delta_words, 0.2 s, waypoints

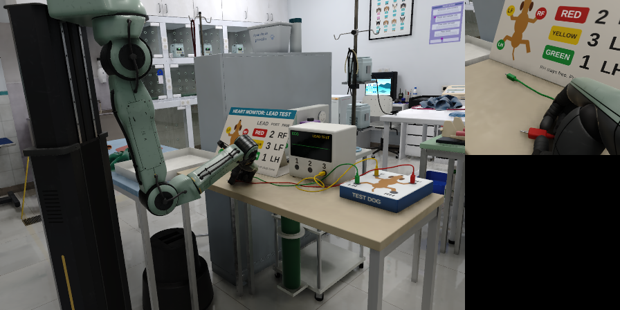R -17 436 1321, -43 85 29, 54 -1 84, 2, tips 22 40 129, 24 69 131, 8 53 89, -13 48 79. Base. Camera 436, -1 24 97, 100 6 0

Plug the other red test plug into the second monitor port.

R right 0 close 1t502514492i503487491m500500496r500500496 B500500500
